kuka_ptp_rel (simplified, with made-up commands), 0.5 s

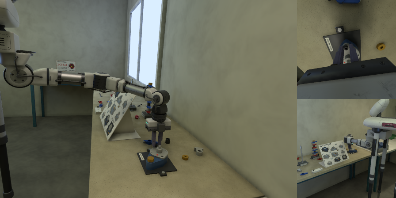R joints 0 86 93 66 -88 -86 -145, 779 -346 67, 0 0 -100, 98 -19 0, 19. Torso joints 664. Base. Camera 329 -983 456, 51 83 -22, 86 -50 7

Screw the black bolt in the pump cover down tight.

PTP_REL {A1 0.00, A2 -0.19, A3 -0.21, A4 -0.01, A5 0.25, A6 -0.07, A7 -1.71}
